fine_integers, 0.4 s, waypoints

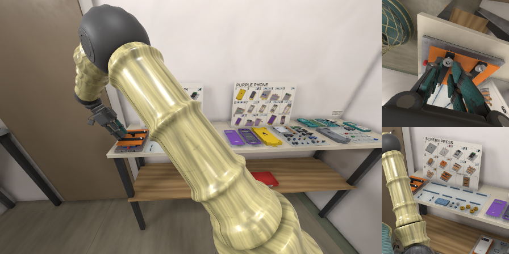R 824 -74 72, -22 -37 -90, 86 -52 1, 21. Base. Head -35 28. Camera 125 -52 433, 72 -50 -48, -57 -82 0
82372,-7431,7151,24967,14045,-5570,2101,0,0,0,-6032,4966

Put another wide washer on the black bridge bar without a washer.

82404,-7460,6388,24971,14051,-5569,1514,-5,2,0,-6023,4963
